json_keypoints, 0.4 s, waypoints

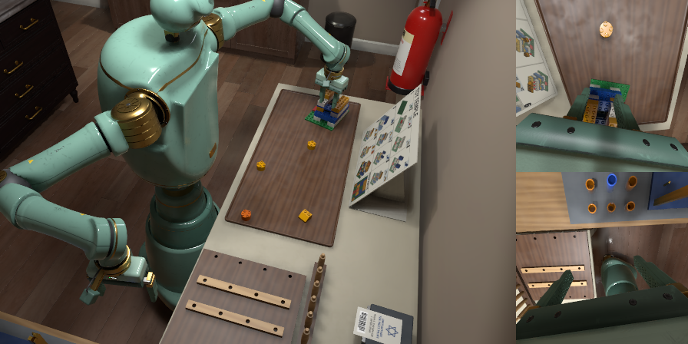R 158 -562 225, 0 0 -100, -99 -17 0, 110. L 467 401 147, 0 2 -100, -93 36 1, 44. Base. Camera 546 -927 1091, -18 68 -72, 96 28 2
{"right": {"points": [157.2, -562.2, 345.2, 221.6, -551.2, 225.4, 93.6, -573.5, 225.0]}, "left": {"points": [467.3, 399.2, 267.3, 437.6, 412.7, 147.5, 496.8, 389.6, 147.1]}, "base": [0.0, 0.0, 0.000]}

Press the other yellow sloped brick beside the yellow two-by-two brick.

{"right": {"points": [157.3, -562.3, 345.2, 221.7, -551.2, 225.4, 93.7, -573.6, 225.0]}, "left": {"points": [472.9, 249.5, 242.3, 444.8, 263.5, 122.2, 502.9, 237.6, 122.5]}}
